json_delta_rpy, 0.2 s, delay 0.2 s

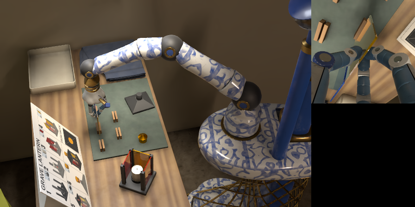R 652 -113 943, 1 -1 -100, 98 19 1, 0, tips 0 -9 146, 6 4 146, -5 4 146. Base. Camera 426 1212 2384, -1 -69 -73, -100 3 -1

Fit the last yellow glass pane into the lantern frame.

{"arm": {"position": {"x": -5.0, "y": 10.2, "z": 38.7}, "rotation": {"roll": 0.0, "pitch": -0.1, "yaw": 3.8}, "grip": 0.32}}
